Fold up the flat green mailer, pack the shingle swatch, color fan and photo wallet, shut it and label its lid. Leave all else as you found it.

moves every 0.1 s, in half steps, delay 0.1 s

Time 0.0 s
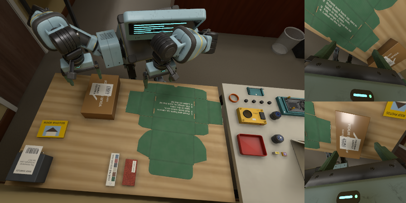C561 R434647352500600500406501465110e386615409 L515648354500600500406500466110e570625398

hold
R500496500 L500496500
R499488502e492502489 L499488502e498488504
R499480502e486498483 L498478504e497476505
R499470502e487484486 L499468502e498466508
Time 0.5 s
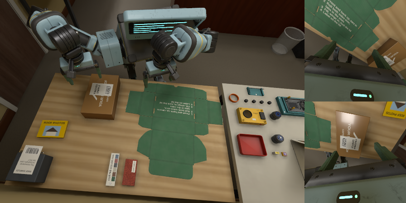C561 R434645353500600500406501465110e386615408 L515646355500600500406500466110e569624399

R499462502498500499500e490472490 L500462500e495460509
R499454502e493464492 L500454500498500499500e492454510
R500448500e498460492 L499448502e489452512
R500446500e501458494 L500448500e487452511
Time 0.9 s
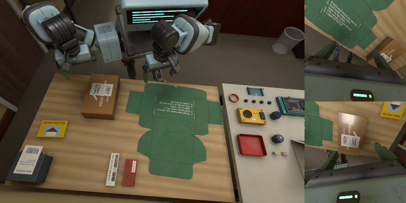C561 R434636353501600500406501465110e383609405 L515636355500600499406500466110e568615401

R500454500e501458498 L501454498e490456510
R500460500e500460500 L500460500e493460508
R500462500e499462497 L500464500e494462506
R500462500e499462497 L500462500e493462508
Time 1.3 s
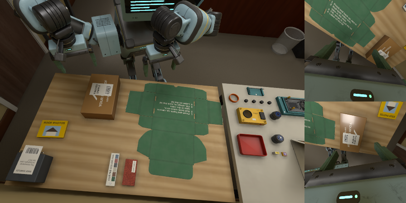C561 R434625353501600500406501465110e383600405 L515626355500600499406500466110e565605403

R501460498e501460498 L500458500e492460507
R500460500e502458501 L501460498e492460507
R500460500e502460501 L501460498e492460507
R500462500e501462498 L500460500e493462505
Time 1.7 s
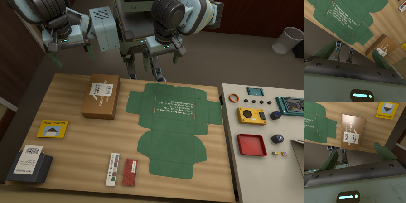C561 R434617353501600500406501466110e383591405 L515617355500600499406500466110e564596405

R501460498e501460498 L500458500e493460505
R501458498e503458499 L500458500e492460507
R500456500e502460501 L500458500e492460507
R500458500e502460501 L500460500e492460507
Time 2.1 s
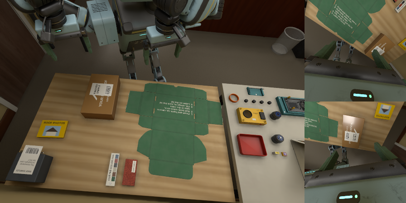C561 R434609353501600500406501466110e384582405 L515609355500600499406500466110e562588406

R500460500e502460501 L499458502e492460507
R500462500e500462500 L498456504498500499500e493458508
R500460500e500462500 L497448505496500498500e496452511
R500456500e503458499 L497438510494500499500e494446515
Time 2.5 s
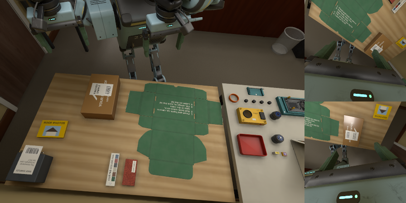C561 R434598353501600500406501466110e384574405 L515598355501600498406500466110e560579408

R500460500e502460501 L496440511494500499500e496448516
R502462501e502462501 L495442513495500497500e494448515
R501466498e500460500 L496444511495500497500e496448516
R501474498e496462498 L497452510495500497500e502450513
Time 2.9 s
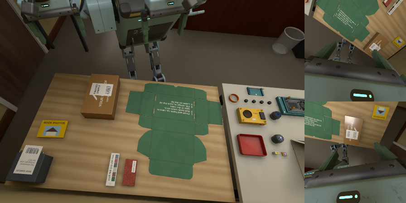C561 R434590353501600500406501466110e384565405 L514585358502600494406500466110e559567411

R501484498502500501500e497476496 L498470508e504466509
R501494498 L498486504
hold
hold
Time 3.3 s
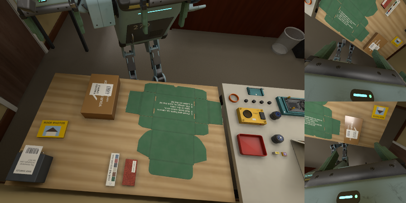C561 R434587352500600501406500466110e384559404 L514580359503600492406500466110e559560413

hold
hold
hold
B500502497
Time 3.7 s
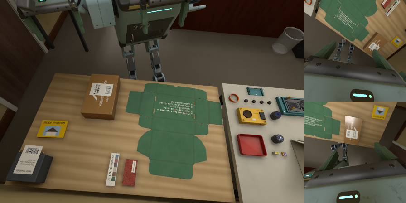C561 R434587353500600500406500466110e384560404 L513580359503600492406500466110e559560413

B501508490
B503514481
B504520473
R504498500 B505525466
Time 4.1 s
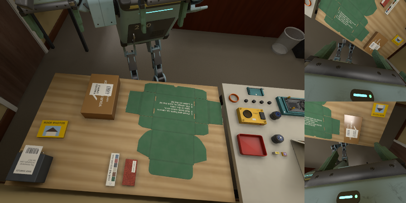C561 R433587355501600500405501468110e385560408 L512580359503600492405500469110e560560412

B506529460
B507532456
B507534453
B507535452
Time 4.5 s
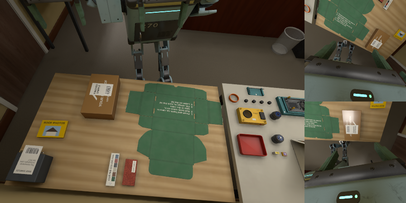C561 R432587366501600500402501481110e391560423 L512580360502600492402500482110e565560406

B507534453
B507532456
B506529460
B505525465
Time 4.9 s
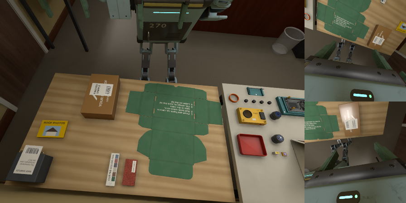C561 R433587377500600500400500495110e400560440 L511580360501600492400500495110e570560399

B504520472
B503515480
B502509488
hold
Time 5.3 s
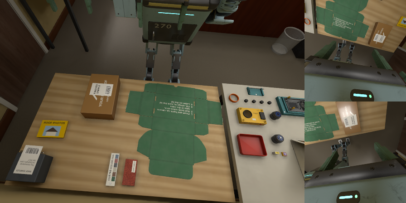C561 R435587384500600500400500503110e407560450 L511580360500600492400500503110e572560394

hold
hold
hold
hold
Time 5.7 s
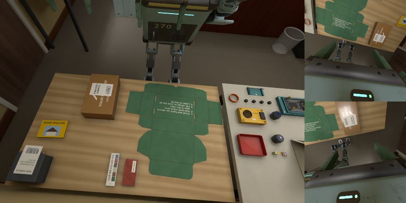C561 R434587384501600500400500503110e407559450 L510580360500600492400500504110e573560393

hold
hold
hold
hold
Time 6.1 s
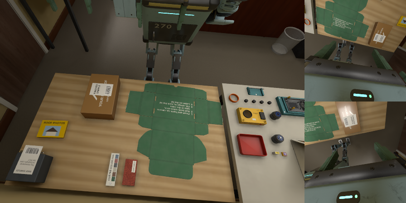C561 R434587384500600500400500503110e407559450 L510580360500600492400500504110e573560393

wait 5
R497502501
R490506501499502497500
R485510503498504495500
R479514505498506492500e487516516
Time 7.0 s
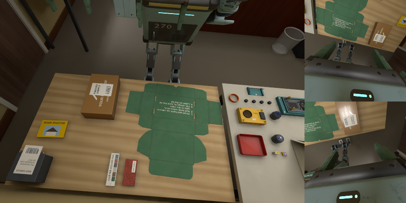C561 R433588384502600500400502504110e407560451 L511580360500600492400500504110e573560393

R475518504498508492500e485518519
R472524505499508490500e481526519
R468530505498510487500e475536521
R465536506497510485500e472544521
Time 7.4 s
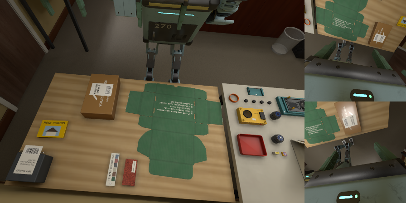C561 R427592385509600498401509510110e403565455 L511580360500600492400500504110e573560393

R468542505497510485500e471548520
R473550503498508483500e470556518
R479558500499508481500e472562514
R484564496498506478500e474568511
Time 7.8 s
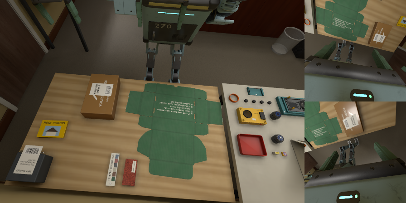C561 R421601386519598495403520516110e396576459 L510579360500600492400500504110e573560393

R493568492499504477500e475572504
R507572488499500477500e477578496
R520574484499498477500e481582489
R535574478500494475500e486584481
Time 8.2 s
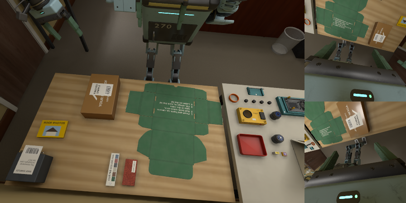C561 R421618384538592493410539518110e391592460 L510579360500600492400500504110e573560393

R548574474500492475500e489580466
R560570469501490478500e498580458
R574564465500486479500e504576443
R580562462502486483500e510570435
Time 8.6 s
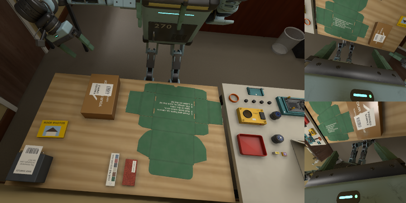C561 R433634378554584496417554512110e389610453 L510579360500600492400500504110e573560393

R587554458503488486500e516562433
R586550456503488490500e522552426
R582548454505490496500e530542421
R580548450508494502500e534532416
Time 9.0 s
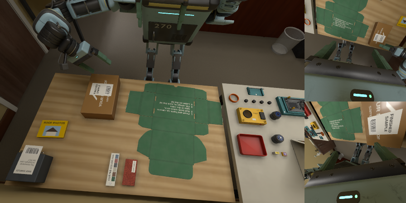C561 R451646368562579504421562505110e392624438 L510580360500600492400500504110e573560393

R574546447510498508500e539522416
R568546446508500514500e543512417
R564542446507500517500e550504418
R560538449505500521500e551494423
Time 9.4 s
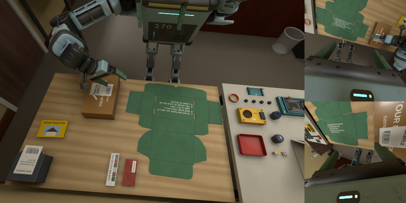C561 R465655358557581511418557507110e400629419 L510580360500600492400500504110e573560393

R554534452502502526500e550484429
R548532453501502528500e550478434
R542526457498502529500e551476439
R535520460495504529500e549472447
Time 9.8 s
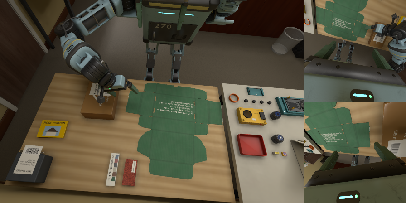C561 R478664346539591513408538509110e411627403 L510580360500600492400500504110e573560393

R530514462494504528500e548472453
R526510464493502526500e544470460
R520506468491502525500e542470466
R514502471490504522500e536470472
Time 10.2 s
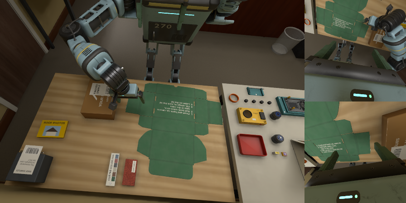C561 R485666338519598508402518510110e422620392 L510580360500600492400500504110e573560393

R510500474491504520500e529472480
R506498476493502517500e528476481
R505498482495500513500e524482486
R503498486494502511500e516486491
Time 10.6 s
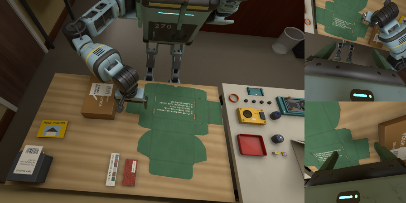C561 R486666332505600503401504511110e429614387 L510580360500600492400500504110e573560393

R502498492494502506500
R502500496498500504500
hold
hold
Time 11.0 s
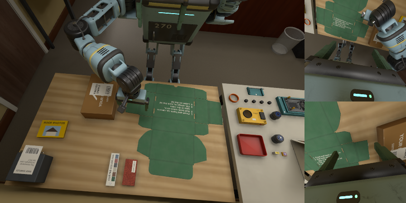C561 R487666330500600500401500512110e432613385 L510580360500600492400500504110e573560393

hold
R500506500500500500460 L509522496500500500490
R500514500500500500460 L521548491
R500522500500500500460 L536578483503502499500
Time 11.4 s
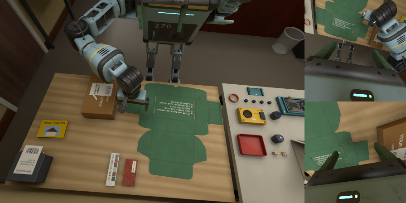C561 R487667330500600500401500512102e432613385 L512583360500600491400500504102e574560392

R500526500500500500460 L546598479504504500500
R500534500500500500460 L548610479
R500540500500500500460 L548612479503502499500
R500544500500500500460 L548614479504502500500e565554469
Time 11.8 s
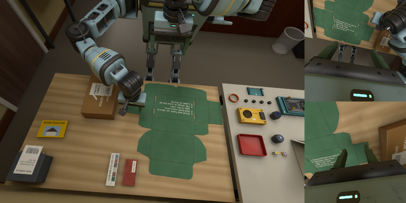C561 R487673330500600500401500512044e432615385 L521605355500600493400500505100e590570382

R500544500498500499463 L549614477504502500500e565554476
R500544500 L551612478502504501500e559554480
R500542500500500500500 L551612478503504499500
R500540500 L549612477503502499500
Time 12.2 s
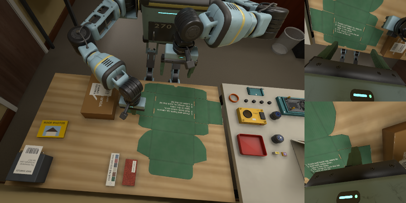C561 R487683331500600500401500512000e432620385 L532630350500600496400500508100e603582376

R499540497 L549612477503502499500
R500538500 L550612479503502499500
R502536501 L550614479502502501500
R500534500 L549612477502504501500
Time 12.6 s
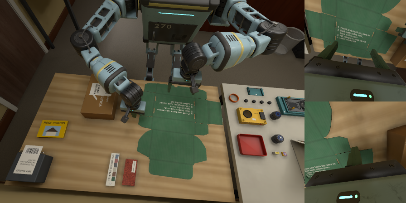C561 R487691331500600500401500511000e433624385 L541651346500600498400500509100e613596373

R500532500 L546610478503504499500e527554501
R501526498 L539608483503502499500e520552502
R501520498 L530604487e512550502
R500516500 L521598491
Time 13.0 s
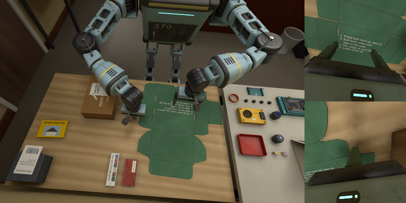C561 R487698330500600500401500511000e434628385 L552679341500600500401500511100e620608373

R500512500 L513588493
R499514502 L505574498500500500500
R498510499 L500554500
R498510499 L500538500
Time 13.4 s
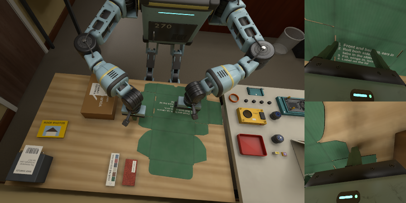C561 R487701330500600500401500511000e435629386 L554695339500600500401500511100e619619373

R500510500 L500528500
L500518500
hold
hold
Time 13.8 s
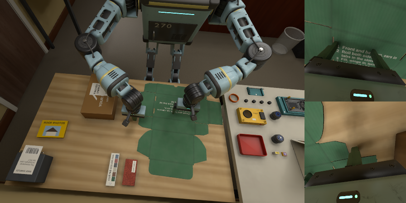C561 R487702330500600499401500511000e435630386 L554699339500600500401500511100e619621373

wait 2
R513504498 L500520500
R523502496501498498500 L500522500
R525502496
R516502495 L500524500
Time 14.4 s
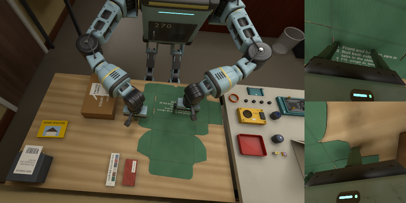C561 R489702330500600500401500511000e437630385 L554699339500600500401500511100e619621373

R509500496
R511496497
R512490495
R514482496
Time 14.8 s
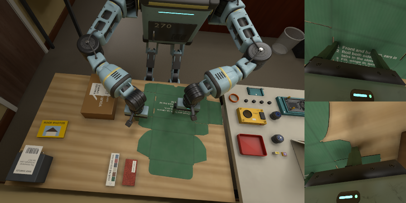C561 R490701330499600500401499511000e438630384 L554699339500600500401500511100e619621373

R516476495499498497500
R521472495
R525468496
R531468497
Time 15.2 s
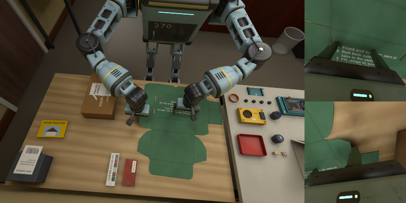C561 R491696330499600500401499511000e438628384 L554699339500600500401500511100e619621373

R539468496
R546472495
R553480495
R557490495
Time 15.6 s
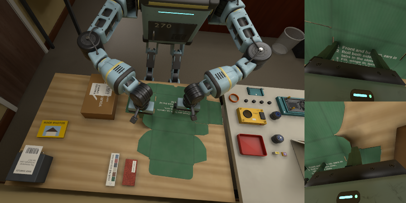C561 R497688329499600500401499511000e441624382 L554699339500600499401500511100e619621373

R554498493
R550500491
R549514493
R549528493
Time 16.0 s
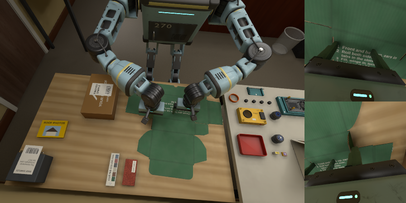C561 R509688328500600500401500510000e450624379 L554699339500600500401500511100e619621373

R541538493
R531542494
R521540495
R514536496
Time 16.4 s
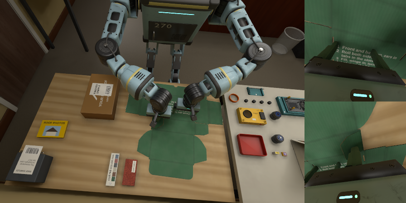C561 R517695327500600500401500510000e459628377 L554699339500600500401500511100e619621373

R506528497
R502520496
R499512497
hold
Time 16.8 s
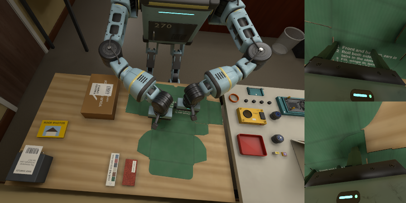C561 R519700327500600499401500510000e461630378 L554699339500600500401500511100e619621373

R499508497
R499508497502500501500
hold
R499506497
R496494498
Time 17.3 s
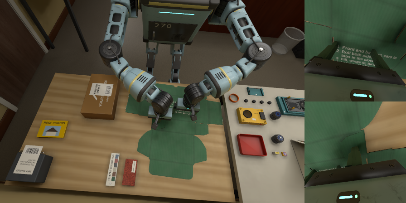C561 R519700327500600500401500510000e462631378 L554699339500600499401500511100e619621373

R491480500
R477462513
R467454535500500500540
R478470570500500500540
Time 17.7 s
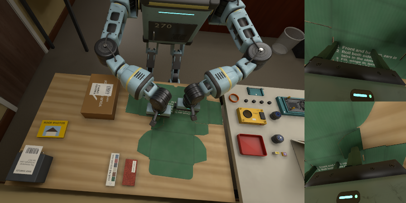C561 R515694330500600500401500510000e458628378 L554699339500600500401500511100e619621373

R492490603500500500540e438490514
R498502620502500501537
R496504621
R494506620
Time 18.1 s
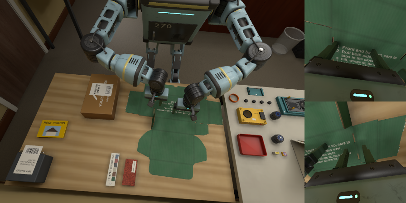C561 R514691349500600499401500510042e444626381 L554699339500600500401500511100e619621373

R494506620 L498524499
R496506621 L488524500
R502506617 L478524499
R529508600 L468524501
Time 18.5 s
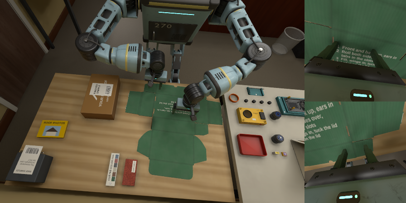C561 R513691379500600499401500510050e436628385 L554699339500600500401500511099e618621373

R562510579 L462524502
R592514544 L462524502
R603520515 L467524502
R575534500 L476524503
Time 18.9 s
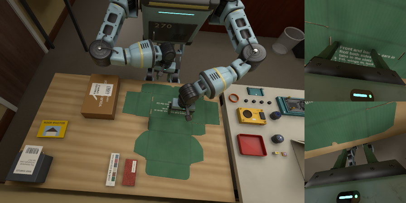C561 R529694394500600500401500510050e449634381 L547699339500600500401500511099e613622372

R538544498
R512540495
R500530496
R499516497
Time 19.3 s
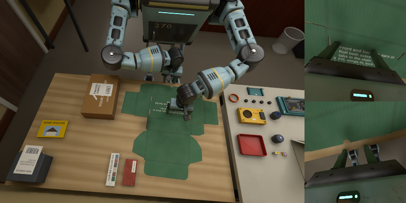C561 R537701394500600500401500510050e461639380 L546699339500600500401500511100e611622372

hold
hold
R499512497
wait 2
R499492497
R502476496
R518472496
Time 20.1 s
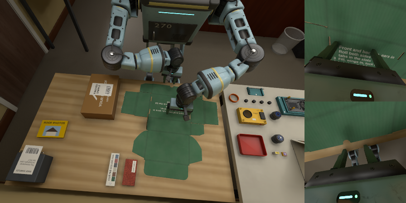C561 R537701394500600500401500510050e461639380 L546699339500600499401500511100e611622372

R531484497
R524506497
R508524498
R499530497
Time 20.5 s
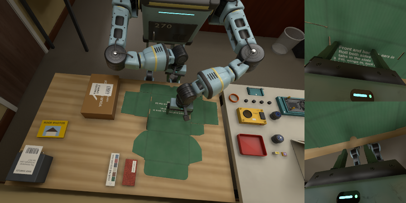C561 R542698393500600500401500510050e465638379 L546699339500600499401500511100e611622372

R499524497
R499514497
hold
hold
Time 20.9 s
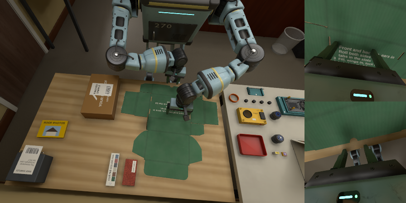C561 R542701393500600500401500510050e466639380 L546699339500600499401500511100e611622372

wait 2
R500506484501504503500 L494526503
R499502472501510503500 L494530503
R498500467499510502500
R496500475 L495532504
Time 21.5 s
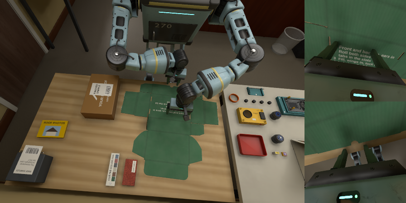C561 R542701391499600500401499513050e466639380 L546699339500600499401500511100e611622372

R497500485498500495500
R497498485498500487500 L495532504
R499496486497500485500
R498496487494498485500
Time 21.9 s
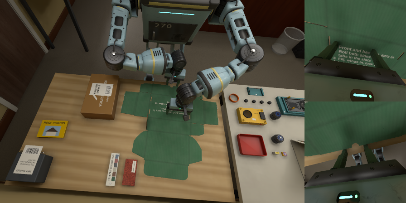C561 R542701389503600501401503513050e463639380 L546699339500600499401500511099e611622372

R499498490491492491500
R499498490485488499500
R498496492475492504500
R497492489466498509500
